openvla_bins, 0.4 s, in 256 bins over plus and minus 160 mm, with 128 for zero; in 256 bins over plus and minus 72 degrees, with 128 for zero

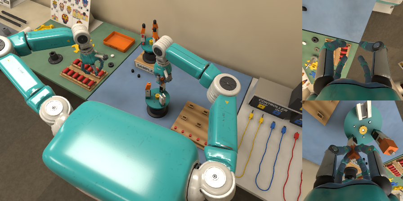R 56 -103 955, 3 53 84, -85 -43 31, 15, tips 0 -14 122, 14 0 122, 0 15 122, -15 0 121. L -288 -155 976, 2 57 82, 48 72 -50, 44, tips 0 29 123, 29 0 123, 0 -29 123, -29 0 123. Base. Camera 932, -2 -57 -82

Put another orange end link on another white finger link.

127 127 126 128 128 128 46 128 119 131 139 128 132 128 140 132 116 128 132 128 128 128 128 128 128 90 128 128 128 128 128 128 128 128 128 128 128 128 128 128 128
